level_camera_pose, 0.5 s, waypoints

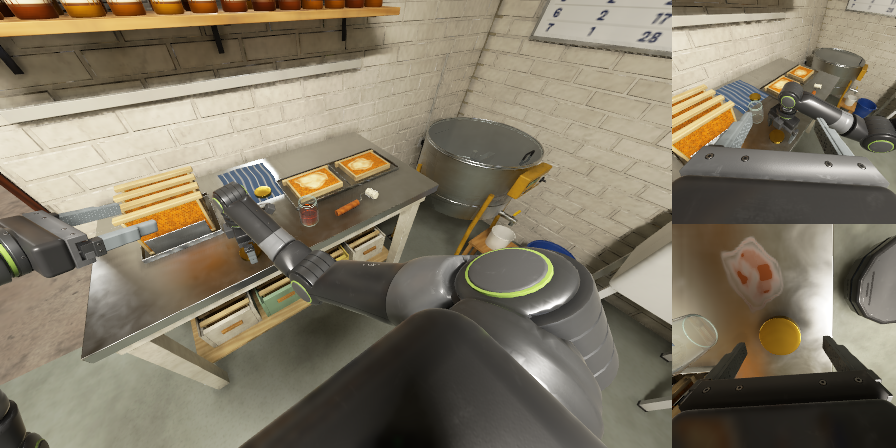R -277 567 445, -9 99 7, 46 11 -88, 110. L -357 275 273, 39 37 84, 91 0 -42, 90. Camera 619, 0 72 69, 100 0 0
R431642361491599507546511412110 L411569318539537584591500458090

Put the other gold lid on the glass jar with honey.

R429652362500600500547500412095
